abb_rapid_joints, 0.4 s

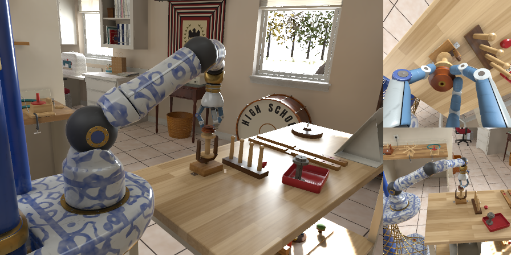R joints 18 57 57 69 -46 77 111, 630 108 181, 1 1 -100, 25 -97 -1, 34, tips 0 -34 146, 19 3 142, 7 20 134. Torso joints 551. Base. Camera -257 -594 518, 71 64 -29, 68 -73 4
MoveAbsJ [17.8,56.6,57.4,68.5,-46.2,76.6,111.2], vmax, fine, tool0;
g_MoveTo 33.8;
Set_thumb [0.0,-33.7,145.7];
Set_index [19.3,3.1,141.8];
Set_middle [6.6,20.4,133.9];
Set_torso [551.0];
Set_base [0.0,0.0,0.0];

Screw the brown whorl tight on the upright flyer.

MoveAbsJ [18.6,54.6,57.0,71.9,-45.4,75.6,115.7], vmax, fine, tool0;
g_MoveTo 18.8;
Set_thumb [0.0,-7.1,134.8];
Set_index [-2.0,-1.4,130.7];
Set_middle [0.0,0.2,132.5];
Set_base [-0.6,0.0,0.1];
